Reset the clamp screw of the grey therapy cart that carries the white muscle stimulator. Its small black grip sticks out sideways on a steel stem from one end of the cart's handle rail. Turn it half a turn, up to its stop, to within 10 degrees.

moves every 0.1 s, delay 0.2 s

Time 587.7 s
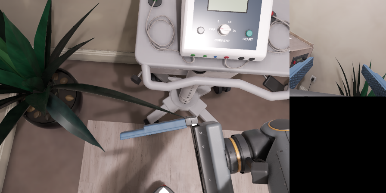C571 R491625253402507482481469593128e528549196

hold
R499501501501501498500
R498504503502503495500
R497507506502506492500
R497509509503508489460
R496510510504509487460
R496512511505510485460
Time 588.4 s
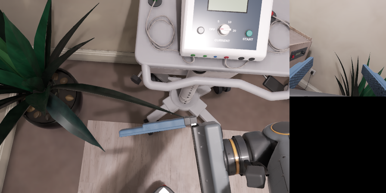C571 R490628256402518490485468593107e525547189

R496513512505511485460
R496513513505511485500
R496514514505511485500
R496514514505511485500
R496514514506512485500
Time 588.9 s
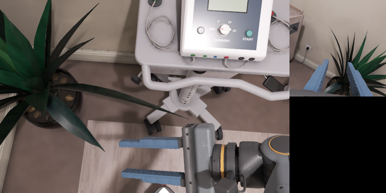C571 R487636263411545512493462592048e517544173

R496515515506512485500
R496515516505512486500
R495516517505512486500
R495518517506513486500
R495519518506513486500
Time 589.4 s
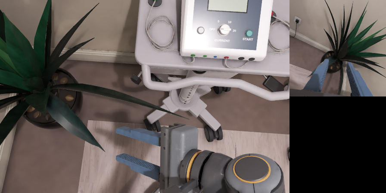C571 R485645271432565535501454589048e512544158

R495520518506513487500
R494521519506513487500
R495521519506514487500
R495522519507514488500
R495523519507513488500
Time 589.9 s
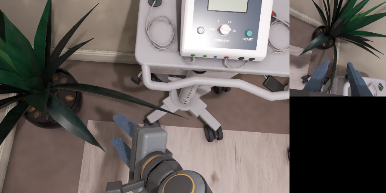C571 R482656282461573556509442581048e515544154

R495524519507513487500
R496523519507512487500
R497522518508512488500
R497521518509512487500
R497520518509511487500
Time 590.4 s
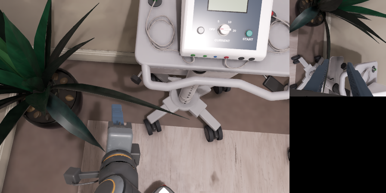C571 R480669292494569572511429570048e512544172

R500520517510510487500
R501518516511509487500
R501517516511509487500
R502516515512509488500
R503516515513509488500
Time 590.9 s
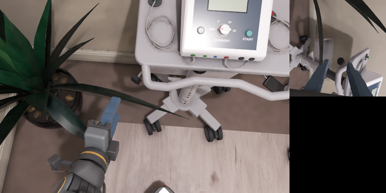C571 R480679302524552582503415553048e493551199

R504514514513509488500
R505513514514508489500
R506511514514508489500
R507509514513507490500
R508507512513506492500
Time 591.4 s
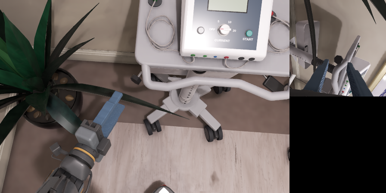C571 R482686309544526586492406533048e475566218

R507505509511505494500
R505503506508504496500
R504501504506503497500
R503501503504502498500
R501500502
